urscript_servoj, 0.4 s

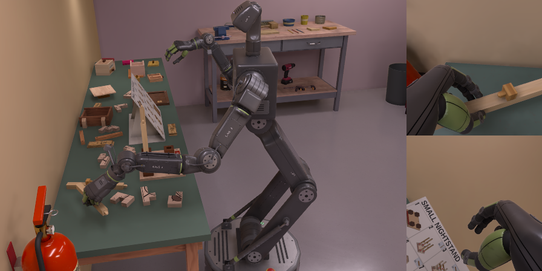R joints 1 48 47 129 81 -73 -29, 409 -391 391, 68 0 -73, 61 54 57, 35, tips 15 22 124, 24 72 125, 7 72 125, -10 40 66, -21 39 60. L joints 35 28 0 64 25 -57 37, 648 430 91, 30 -34 -89, -76 -65 0, 17, tips 15 -28 124, 24 -60 125, 6 -61 125, -10 -42 56, -22 -41 51. Torso joints 458. Base. Camera 188 1638 952, 3 -90 -44, -100 -2 -3
servoj([0.0143, 0.8311, 0.8278, 2.2462, 1.4211, -1.2716, -0.5040]) # right
rq_move(161) # right
set_thumb([0.015, 0.022, 0.124]) # right
set_index([0.024, 0.072, 0.125]) # right
set_middle([0.007, 0.072, 0.125]) # right
set_ring([-0.010, 0.040, 0.066]) # right
set_little([-0.021, 0.039, 0.060]) # right
servoj([0.6144, 0.4897, 0.0033, 1.1110, 0.4386, -0.9862, 0.6472]) # left
rq_move(209) # left
set_thumb([0.015, -0.028, 0.124]) # left
set_index([0.024, -0.060, 0.125]) # left
set_middle([0.006, -0.061, 0.125]) # left
set_ring([-0.010, -0.042, 0.056]) # left
set_little([-0.022, -0.041, 0.051]) # left
set_torso([0.458])
set_base([0.000, 0.000, 0.0000])

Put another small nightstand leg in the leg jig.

servoj([0.6265, 0.4989, 0.0044, 1.1440, 0.4419, -1.0309, 0.6571]) # left
rq_move(248) # left
set_thumb([0.017, -0.043, 0.120]) # left
set_index([0.022, -0.051, 0.122]) # left
set_middle([0.006, -0.056, 0.123]) # left
set_little([-0.022, -0.042, 0.050]) # left
set_base([0.000, 0.000, 0.0001])
